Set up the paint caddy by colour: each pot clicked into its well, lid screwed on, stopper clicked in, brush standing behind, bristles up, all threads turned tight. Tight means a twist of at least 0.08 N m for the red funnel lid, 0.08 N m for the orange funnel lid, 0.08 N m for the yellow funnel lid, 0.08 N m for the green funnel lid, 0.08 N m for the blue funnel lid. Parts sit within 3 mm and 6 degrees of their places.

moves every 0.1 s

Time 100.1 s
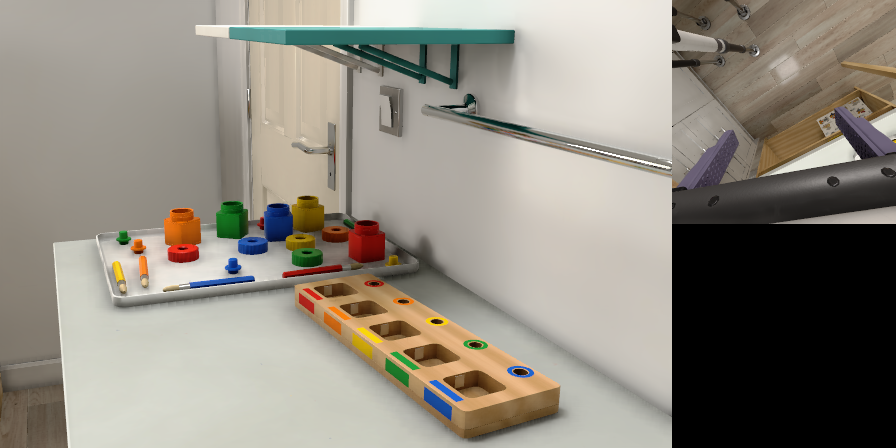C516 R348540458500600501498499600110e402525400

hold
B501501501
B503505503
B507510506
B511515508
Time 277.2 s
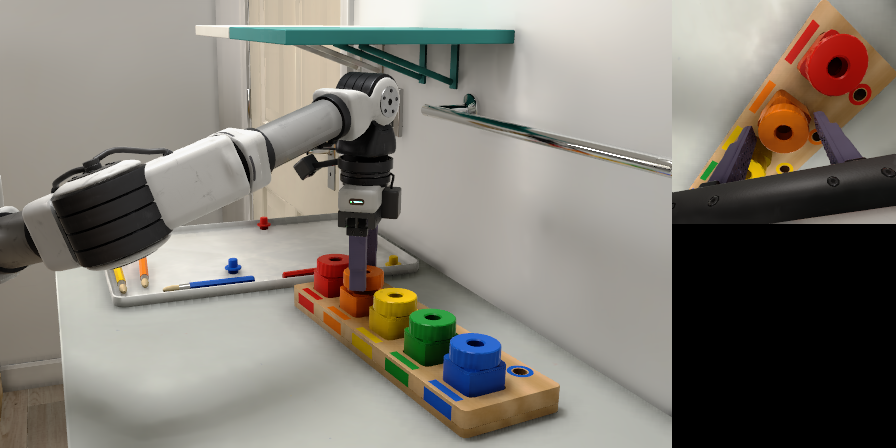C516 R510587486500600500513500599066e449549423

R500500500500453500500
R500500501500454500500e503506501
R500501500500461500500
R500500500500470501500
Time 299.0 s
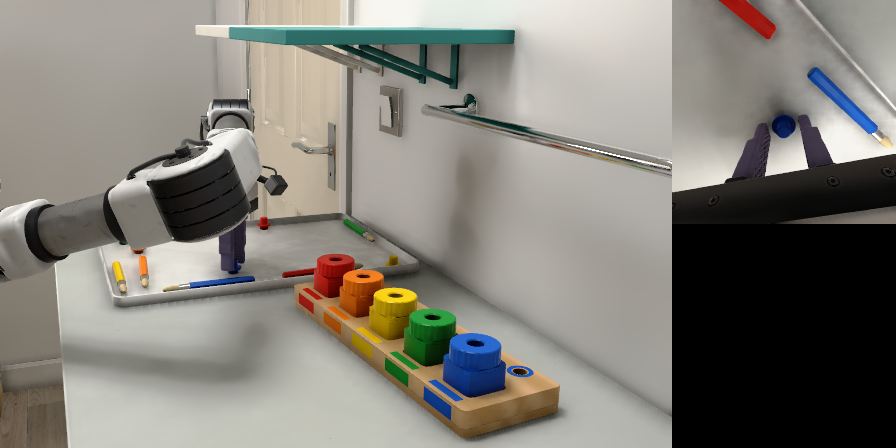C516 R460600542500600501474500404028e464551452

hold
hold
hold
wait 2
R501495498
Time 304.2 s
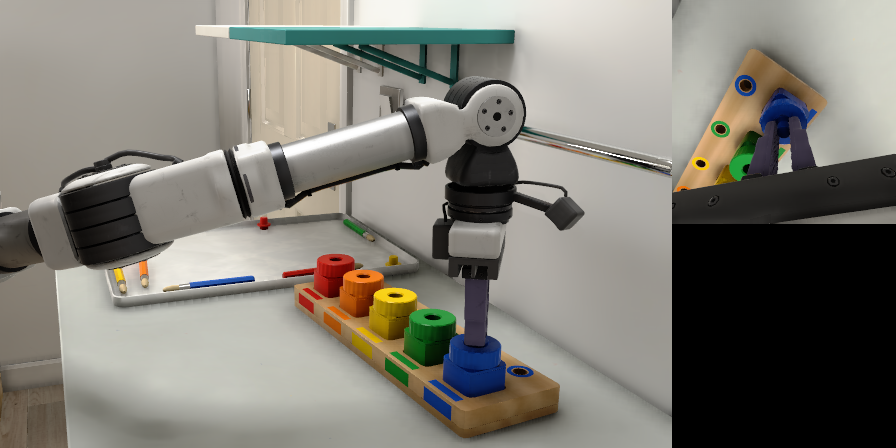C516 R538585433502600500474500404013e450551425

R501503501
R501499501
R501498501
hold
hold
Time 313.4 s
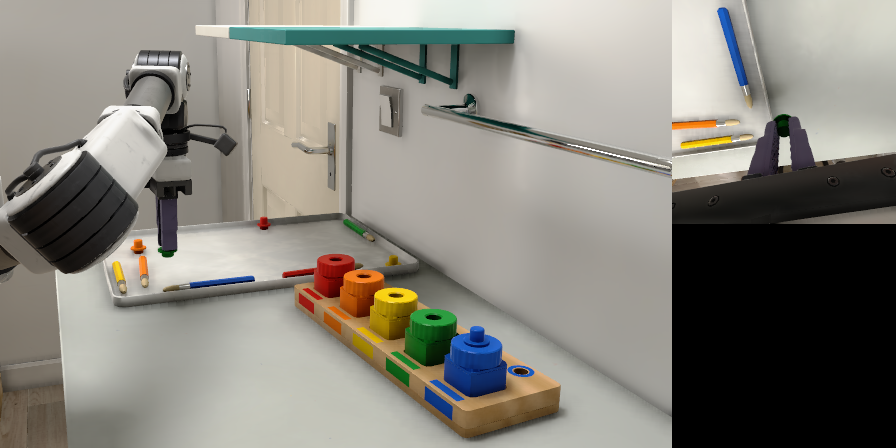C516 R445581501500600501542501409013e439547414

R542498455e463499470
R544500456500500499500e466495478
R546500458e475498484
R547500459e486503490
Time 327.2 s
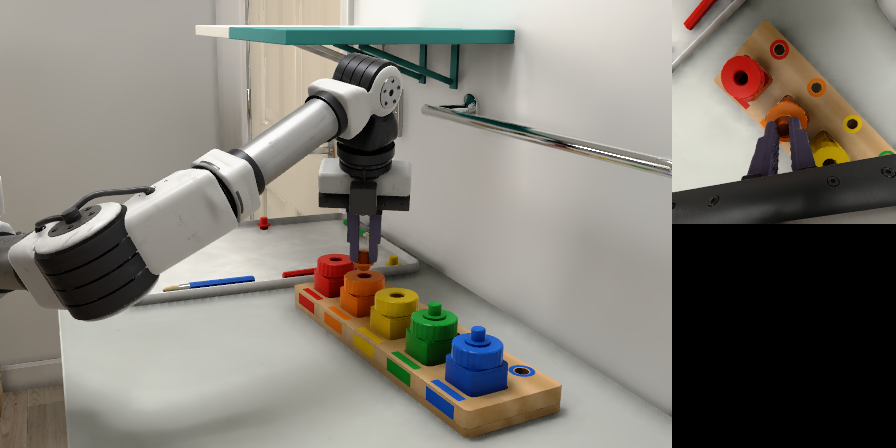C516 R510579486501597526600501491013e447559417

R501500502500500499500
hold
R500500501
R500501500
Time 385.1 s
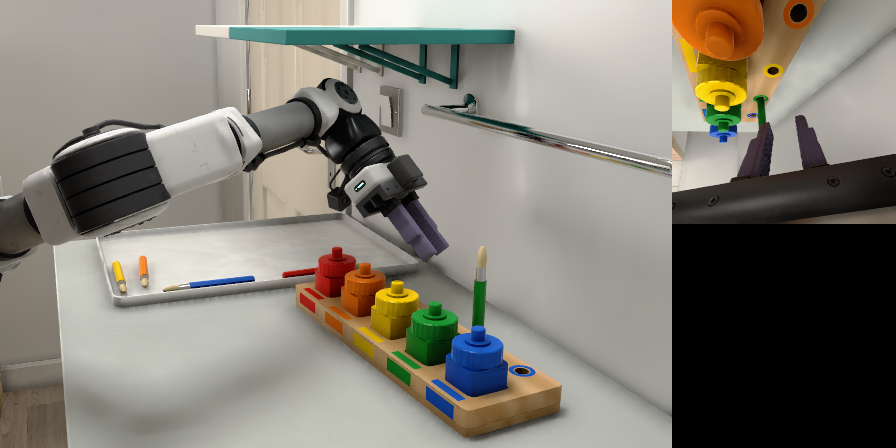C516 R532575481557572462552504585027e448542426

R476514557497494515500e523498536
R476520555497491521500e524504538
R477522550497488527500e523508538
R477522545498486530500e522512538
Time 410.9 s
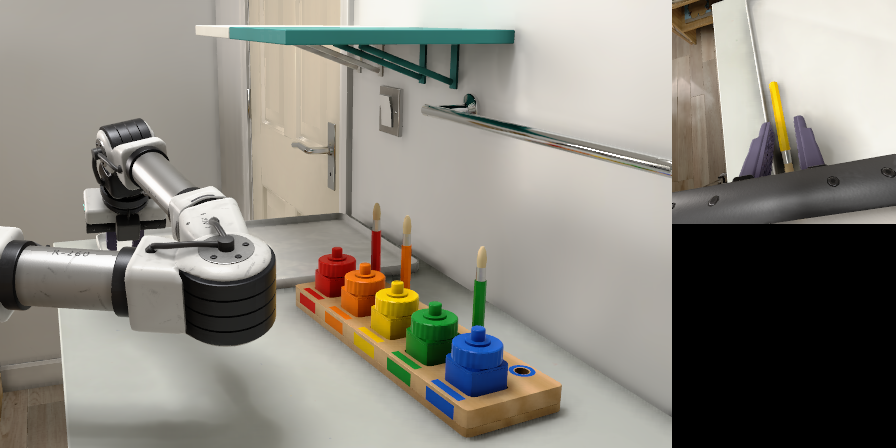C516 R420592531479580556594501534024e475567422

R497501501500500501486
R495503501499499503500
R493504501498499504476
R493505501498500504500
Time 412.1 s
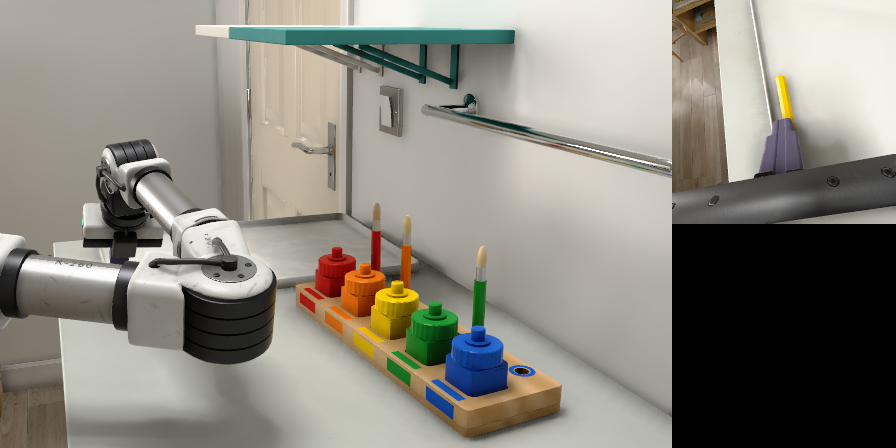C516 R417598532472579554593509535000e475573422

R509501504
R505499502
R503496501500500499513
R502493499501500497500
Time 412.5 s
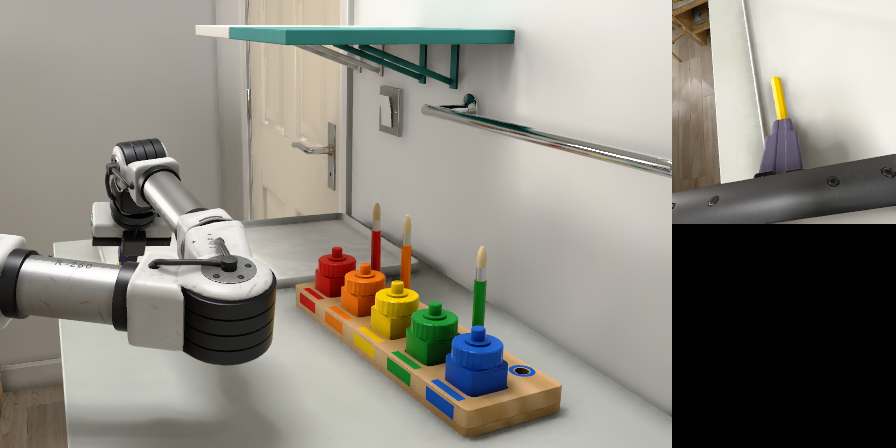C516 R420598533473579554593508535000e475572422

R503492497502500495522
R503493496502500494500
R502495496501500495500
R502497498501500497500
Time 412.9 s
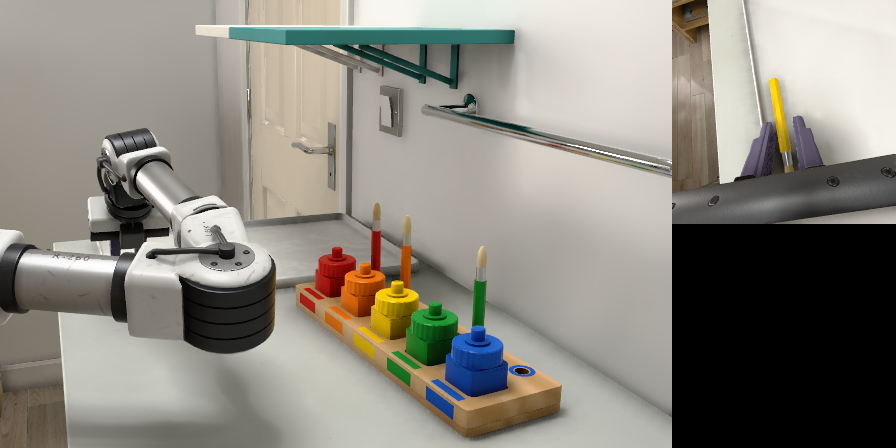C516 R421595532479580556594501535022e475569421

R501499499
hold
hold
R499501500
R499502500
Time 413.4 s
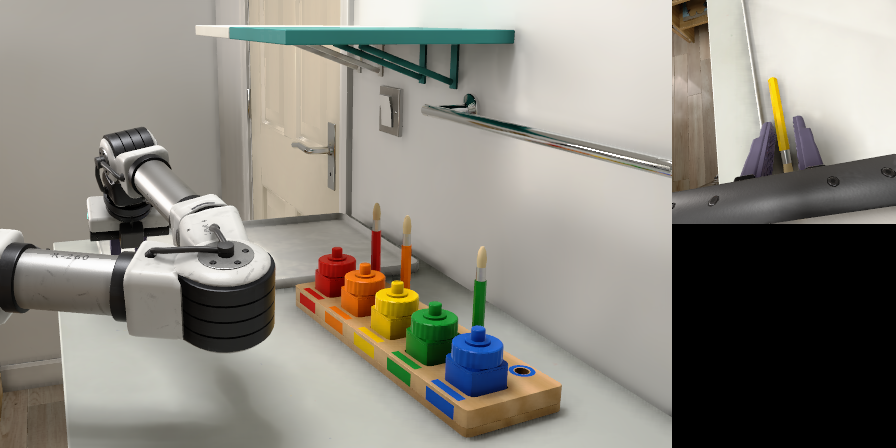C516 R421594531479580557594499535022e475568421

R498503499
R497505499
R498510499499501501500
R499514500
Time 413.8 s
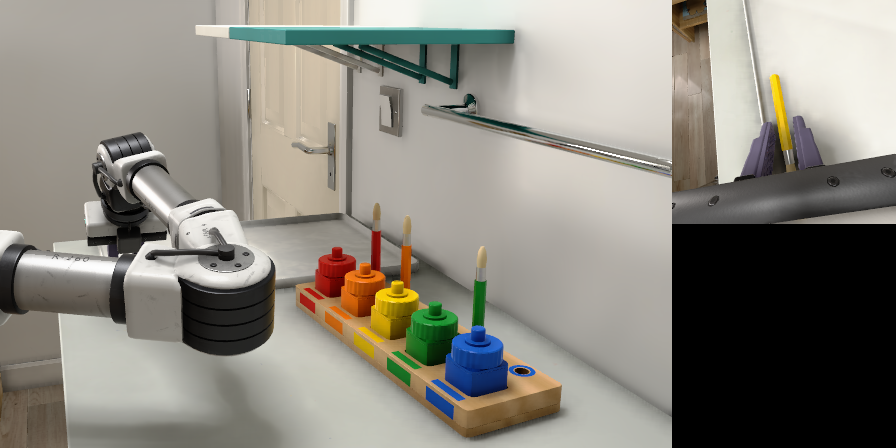C516 R420597531479580556594500534022e475570421

R500513500
R500509499
hold
R500501500
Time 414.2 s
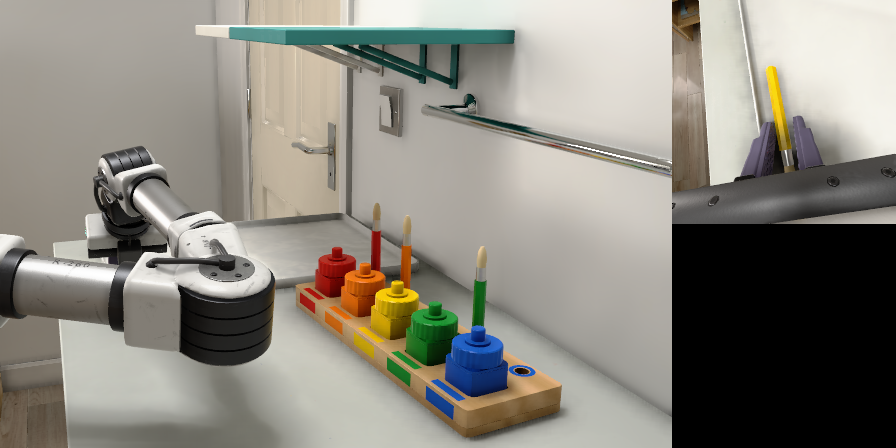C516 R420601531479580556594501534022e475572420

hold
R500500500500500500485
hold
hold
hold
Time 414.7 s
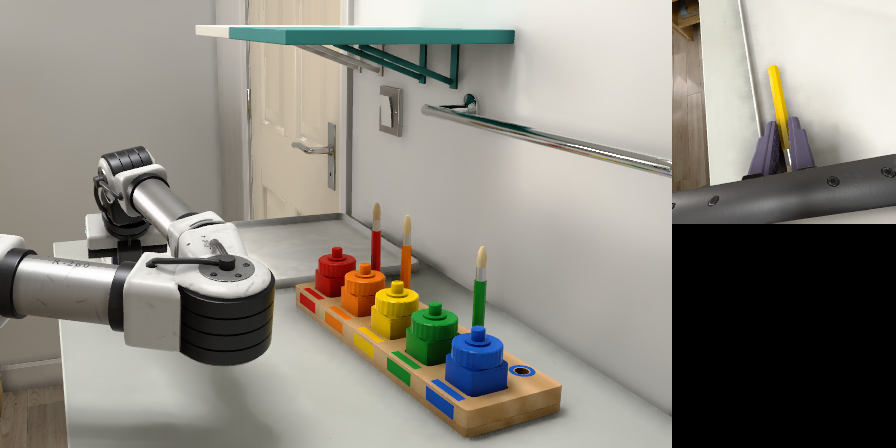C516 R420601531479580556594501534012e475572420

hold
hold
R500500500500500500495
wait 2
R502495499501499498500
R507488498501497496500
R518479493502493490500
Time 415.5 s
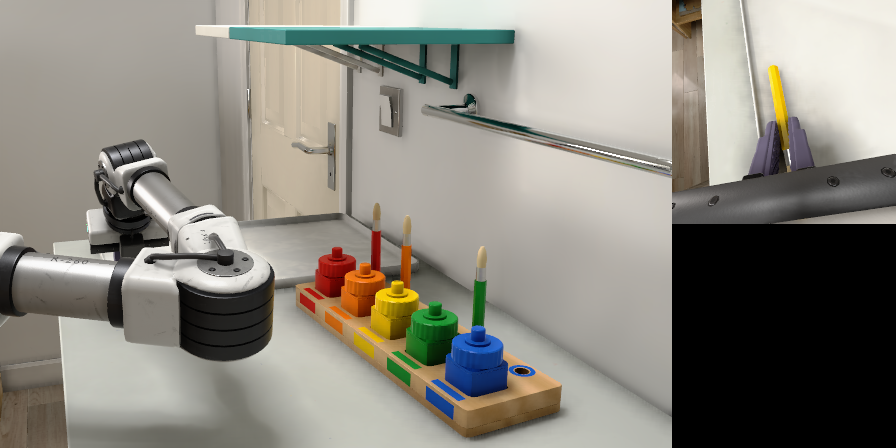C516 R422598530481580556593496537012e475570419

R531472487503489484500
R542469481503485479500
R548469479502483475500
R552470478501482473500
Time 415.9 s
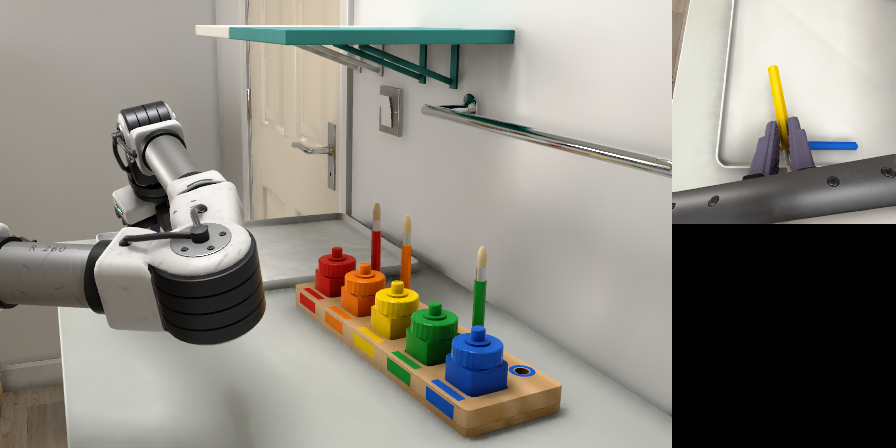C516 R440585522495582557576466555012e473561408

R553472477501481473500
R553473476500481473500
R554475475499481472500
R555477475497481472500
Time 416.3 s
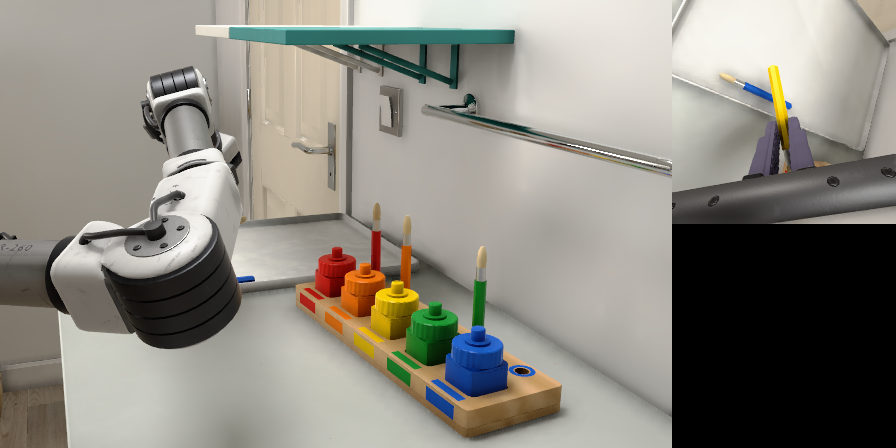C516 R463573512513581557540443572012e469556395

R555478475496481472500
R556479474495482472500
R556482472494482473500
R556483472493482473500
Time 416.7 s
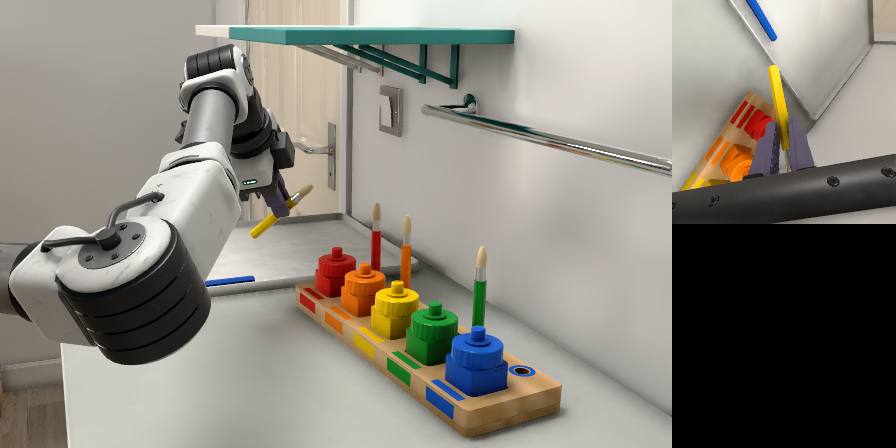C516 R487565500529577557496442581012e464554385

R556485472492483472500
R557487471491483472500
R557489471490483473500
R557490470489484473500
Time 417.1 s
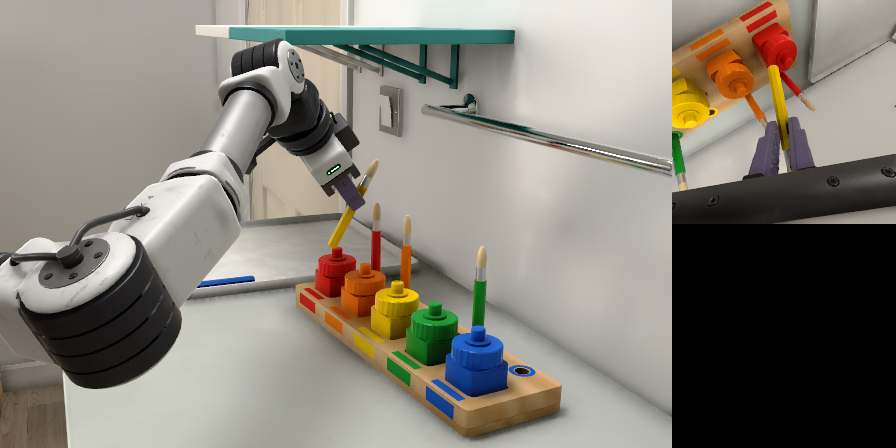C516 R511560488545570556456463582012e460555378

R555492470488485473500
R551496471488487475500
R545502475489489478500
R531513483492492484500
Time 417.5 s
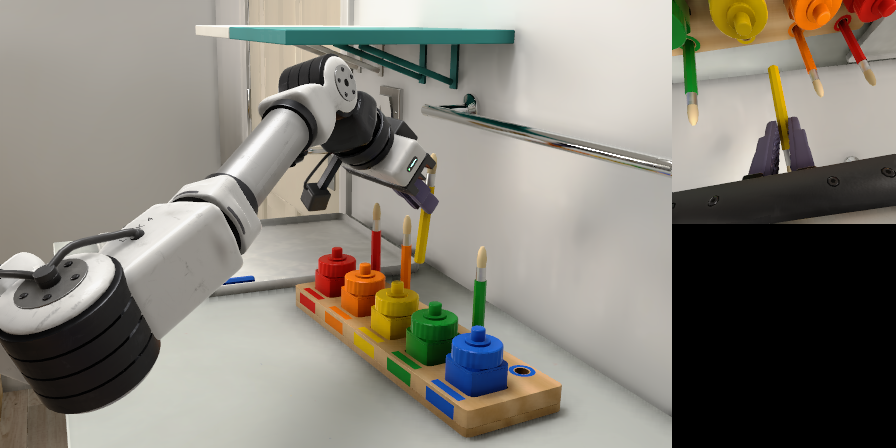C516 R531559477557562554435495575012e457558373

R517522490496496491500
R506529496
R501530500e497521497
R500524500e499517500
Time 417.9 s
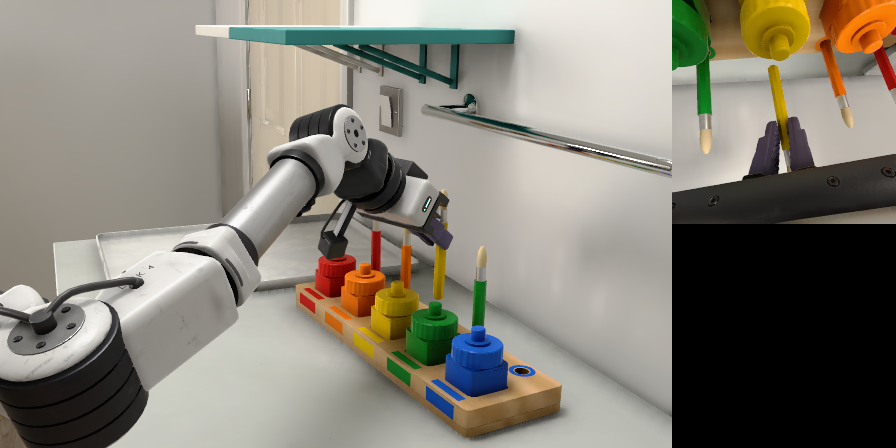C516 R534571475559560554433500574012e455566371

R499516500
R499507500
hold
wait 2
R501502500
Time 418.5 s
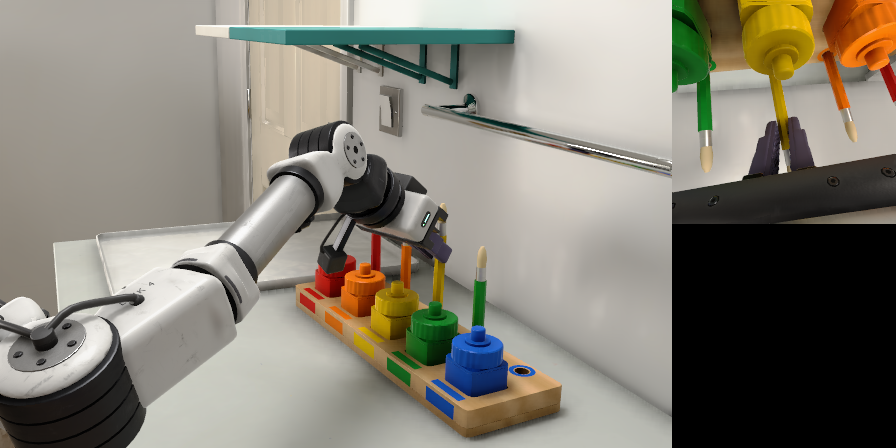C516 R534574475559560554433500574012e454568371

R501505500500500499500
R501508500
R501510500
R501511500
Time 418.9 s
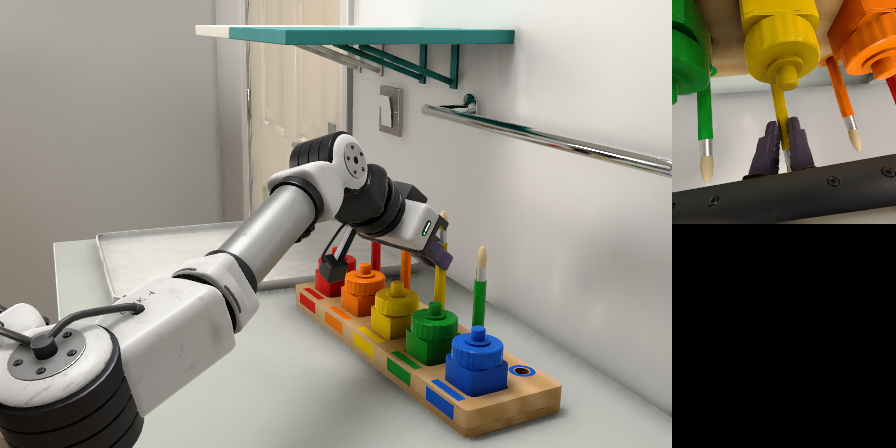C516 R534577475560560554433500574012e454570371

R500511500
R500511500
R500511500
R500509500
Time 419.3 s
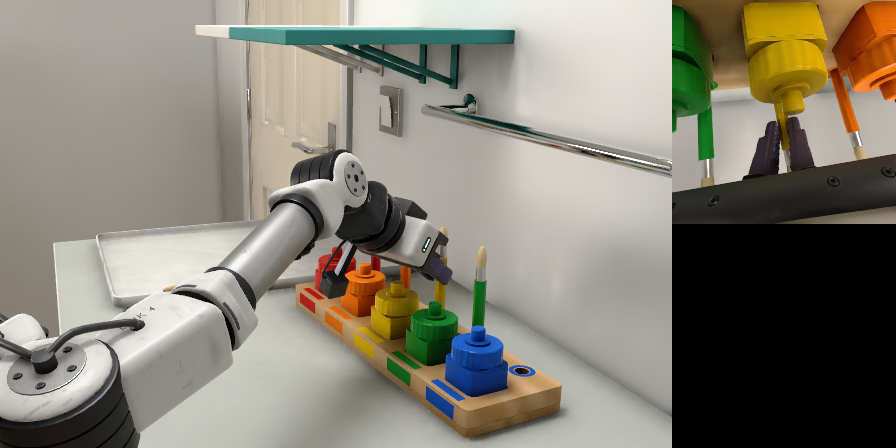C516 R535581475560560554433500574012e454573370

R500506500
hold
R500504500
hold
hold
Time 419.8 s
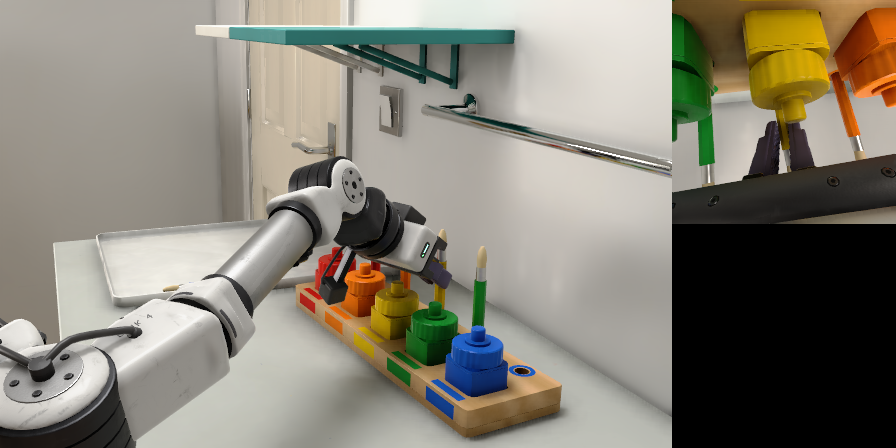C516 R534582475560559554433500574012e453574370

R500502500
R500501500499500501515
hold
hold
hold
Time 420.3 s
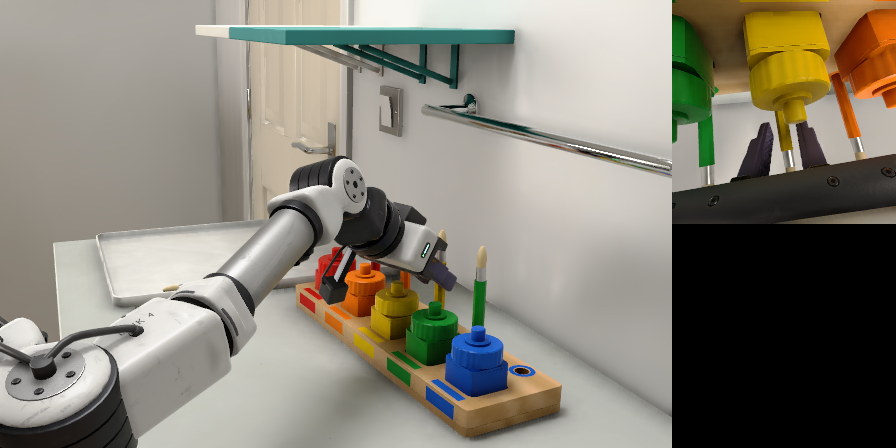C516 R534582475560559554433500574027e453573370

hold
hold
hold
hold
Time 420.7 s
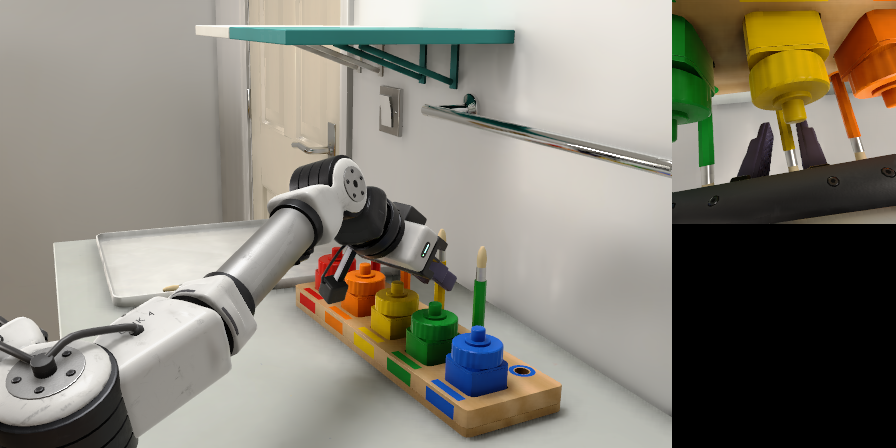C516 R534582475560560554433500574027e453573370

hold
hold
hold
hold
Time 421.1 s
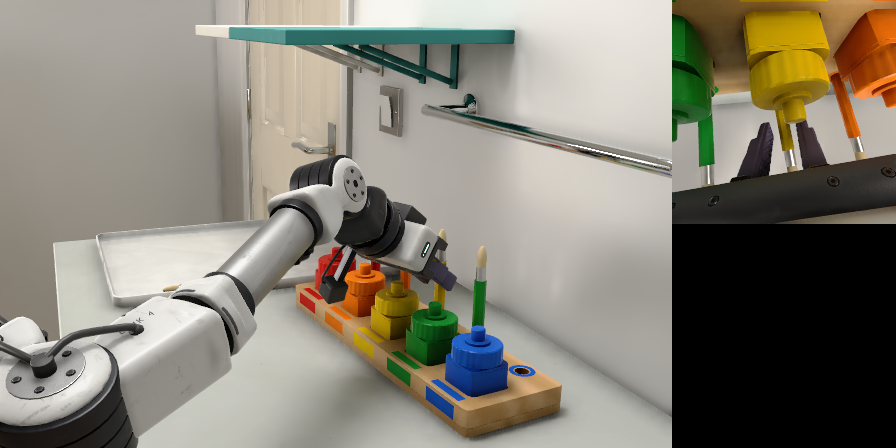C516 R534582475560560554433500574027e453573370

hold
R500499500
R498495498
R494490495
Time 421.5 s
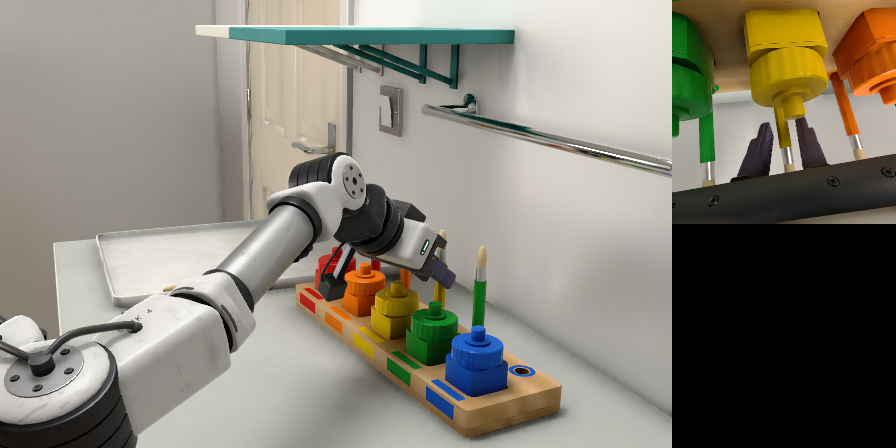C516 R534581475560560554433500574027e453573370

R488483494
R481478496499501501500
R471480505499502503500
R462484515498504504497e505484504
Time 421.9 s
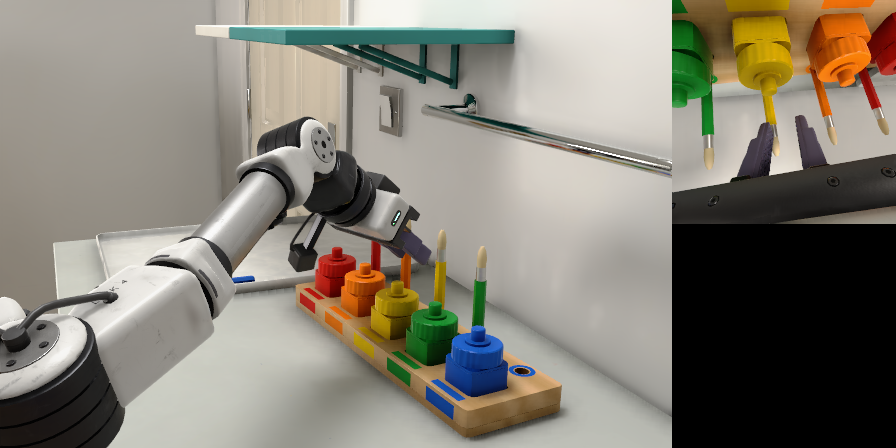C516 R524573475560562552435500576027e452567367

R456491525497505505500e511483511
R453496531497505505500e515478517
R451500533497506505500e518475523
R451504532497506505500
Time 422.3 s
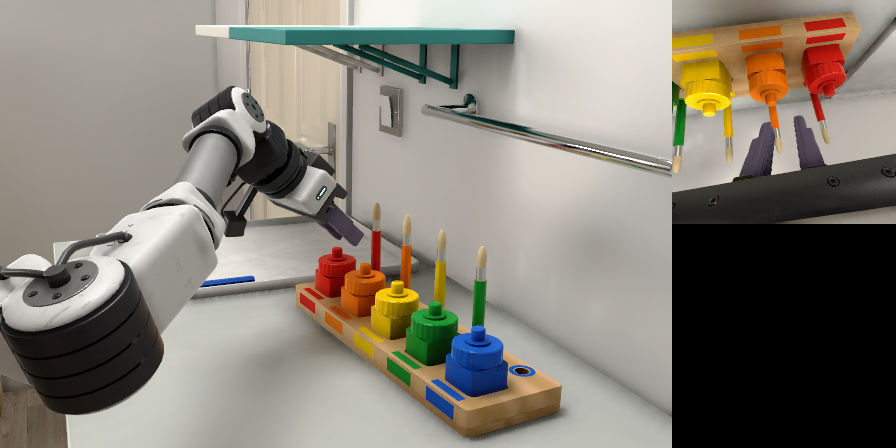C516 R504571487559567544442499581024e457559374

R452506532497506505500
R452509532497507505500
R453511533497507505500
R453513533497506505500e522485553
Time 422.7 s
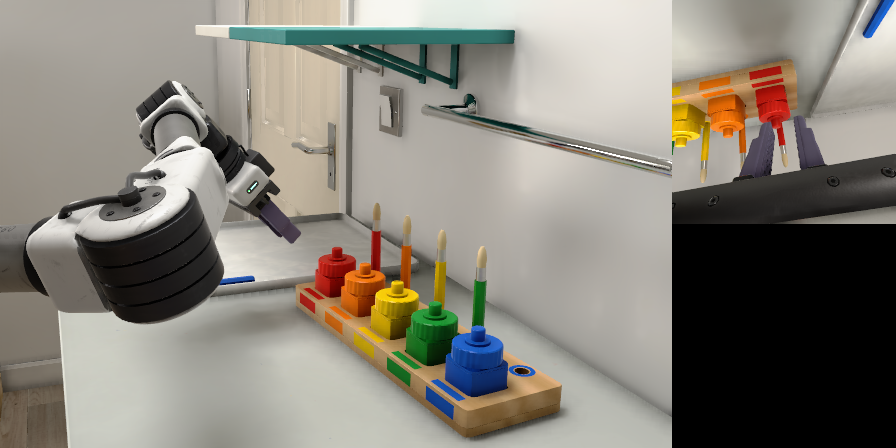C516 R484575501558573536450498586024e466549390

R454515532497506504500
R454517532497507504500
R455518532497507504500
R457520531497507504500
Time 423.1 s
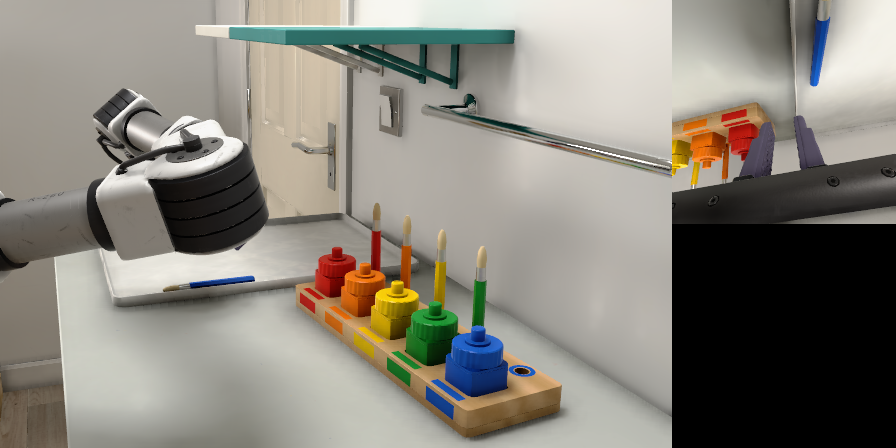C516 R464582515557578527458499591024e473543416

R463521527498506503500e500484557
R470521521498505502500e496483546
R481517513499503502500
R491513506
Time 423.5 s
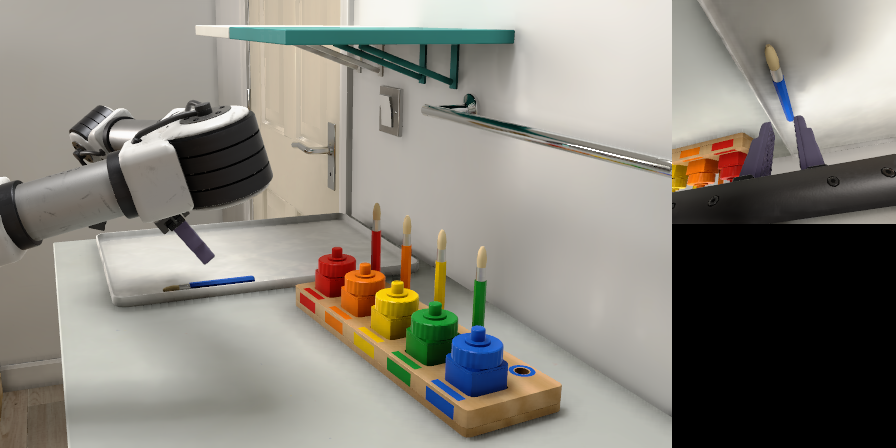C516 R453590523556580522464500593024e472538436

hold
R499502500500500500500
hold
hold
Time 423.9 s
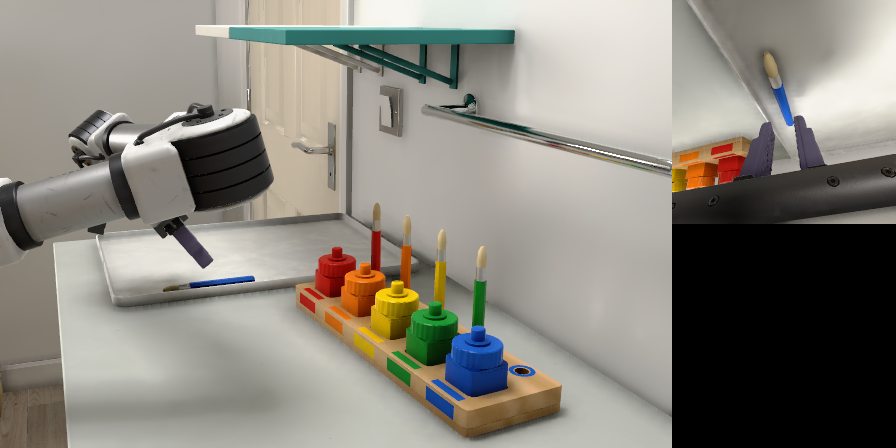C516 R452591523556580522464500593024e472539437

hold
hold
R499504501
R499510501
R499517501
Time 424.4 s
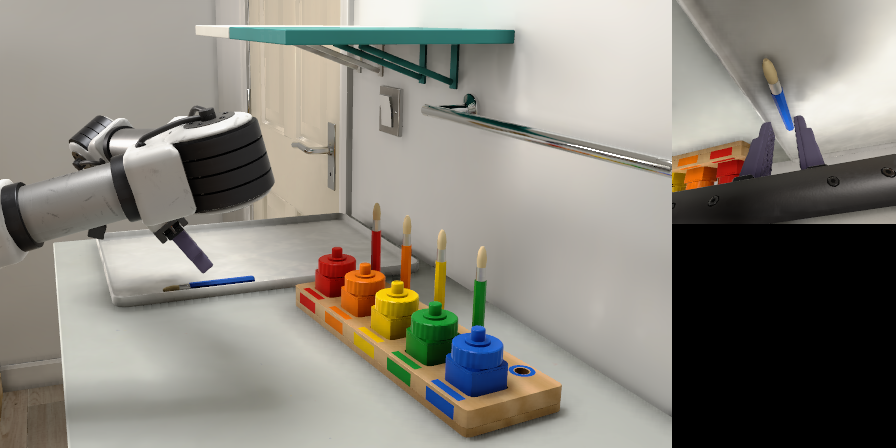C516 R452594523556580522464500593024e472539438

R499520500
R499517500
R499511500
R500506500
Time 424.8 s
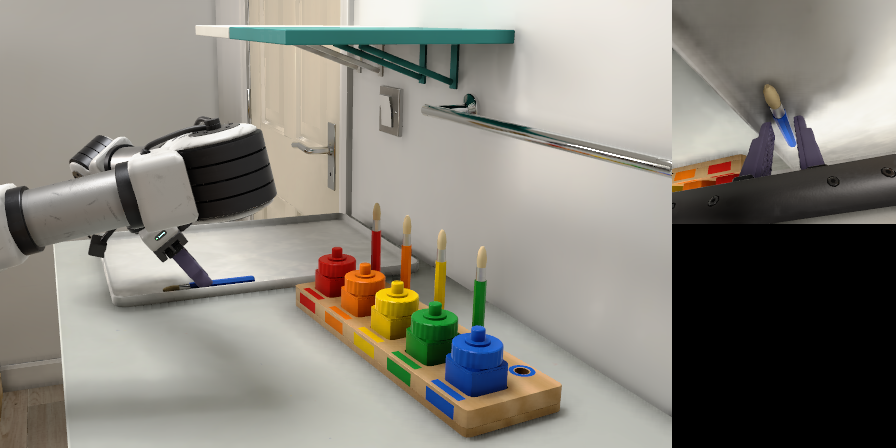C516 R452600523556580522464500593024e473542439

R500502500
hold
R500500500500501500484
R500500500
hold
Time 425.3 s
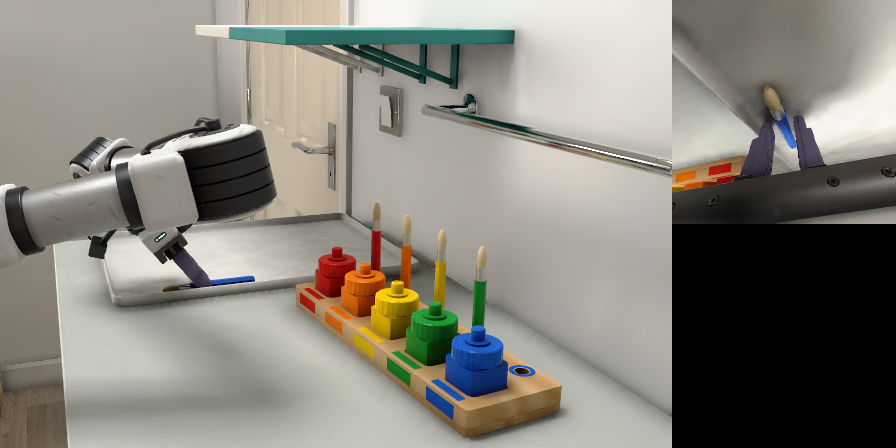C516 R452601523556580521465500594017e473543439

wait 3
R500500500500500500495
hold
hold
R500496500
R500492500
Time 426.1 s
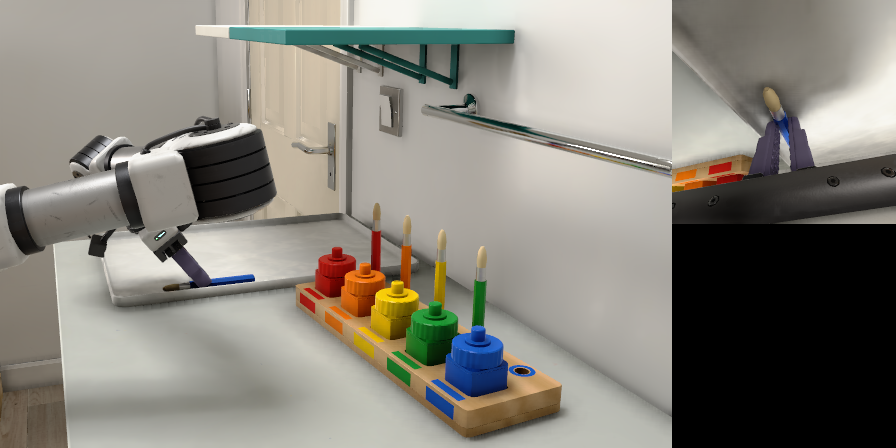C516 R452600523556580521465500594012e473542439

R500490500
R502490499
R508488493502501501500
R515484485505504503500e502502469
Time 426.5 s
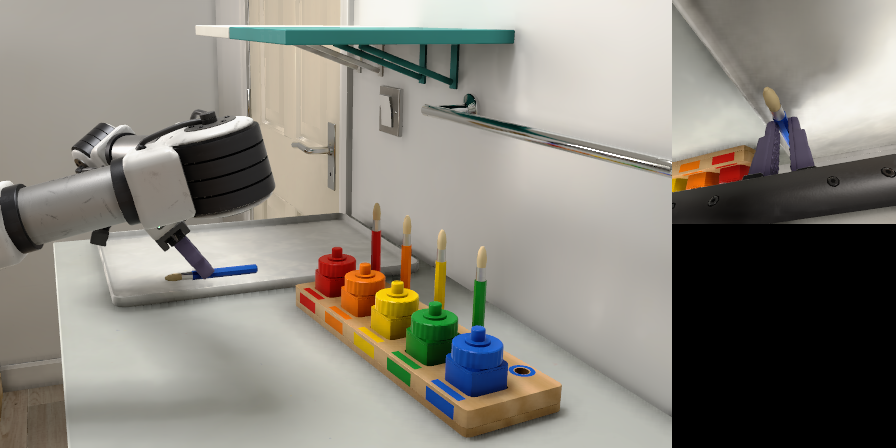C516 R454595522556580522466498594012e473540436

R524476476509507505500e502506449
R532470469512509508500
R537468465516513510500
R539468464519516512500
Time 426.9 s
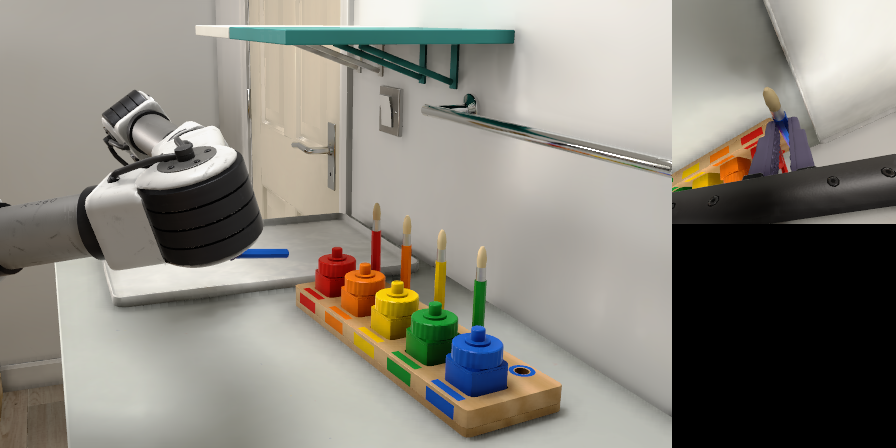C516 R468582508549582530483475595012e472544411

R540470464521518515500e484531435
R541471464522519517500e482537443
R542474463521520517500e481535453
R544477463520519518500e481532462
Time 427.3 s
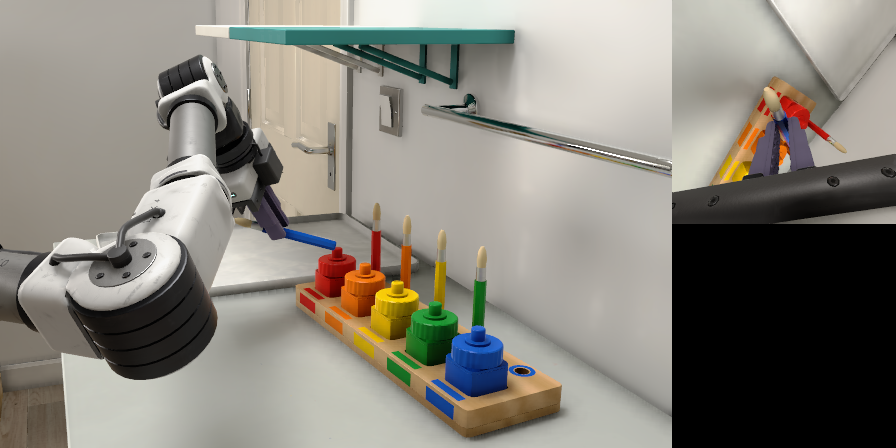C516 R486571492539582543518447583012e465558386

R545480463520519519500e482531470
R546482463519519520500
R547485462518519521500
R548487461517519522500
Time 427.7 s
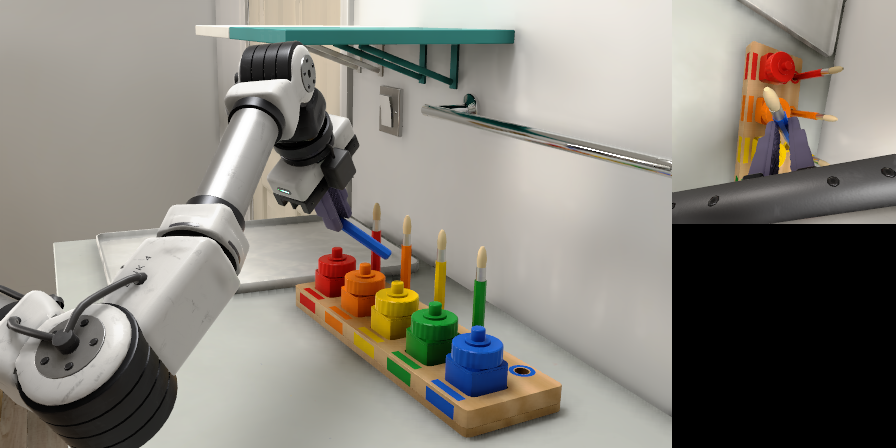C516 R505564476527578556556440557012e459569376

R549490461517518522500
R549493462516518523500
R550496462515518524500
R550498462514517525500
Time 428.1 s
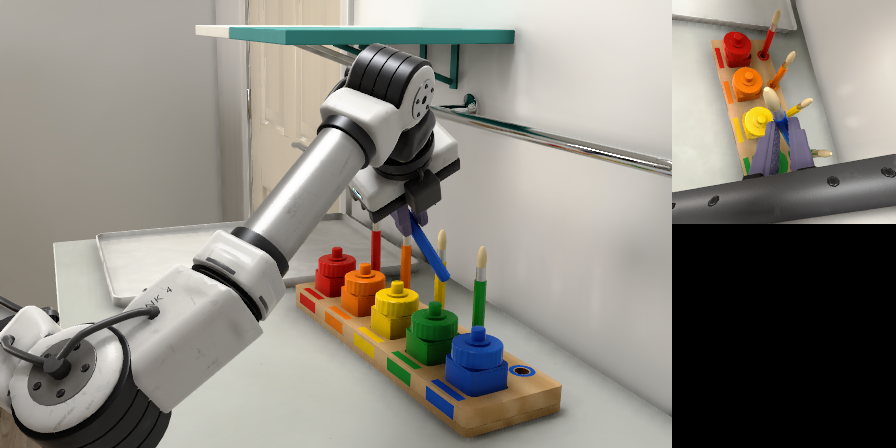C516 R526561459516571568586456526012e457572375

R551501462513516525500
R550504462512516525500
R548508465510514523500
R543512469509512520500
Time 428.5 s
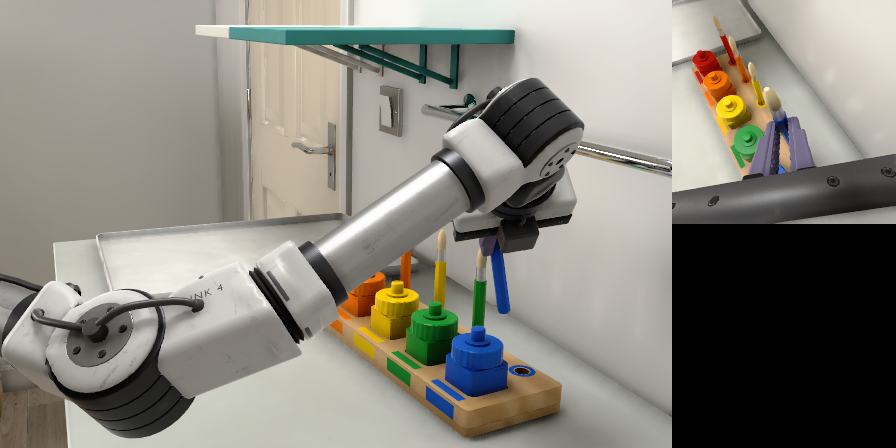C516 R546564444506563578599488502012e462568382

R530518479506508514500
R517523488503505508500
R508521495501502504500
R503515498500501501500
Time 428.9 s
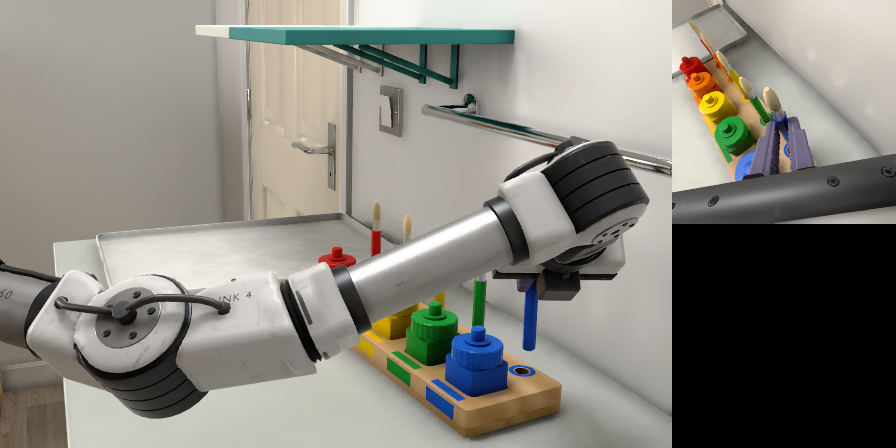C516 R553573439504559580600500495012e466567387

R500508500
hold
hold
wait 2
R499501501
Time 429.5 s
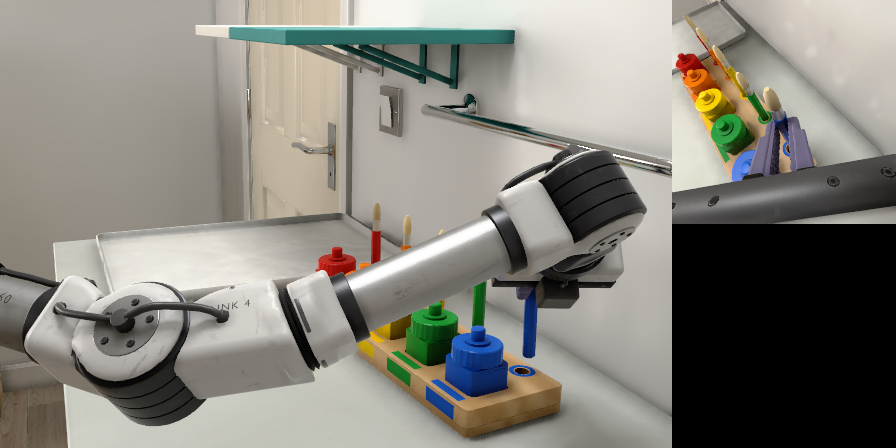C516 R553574439504560580600499495012e465568387

R498503501500500501500
R498505500
R497507500
R498509500
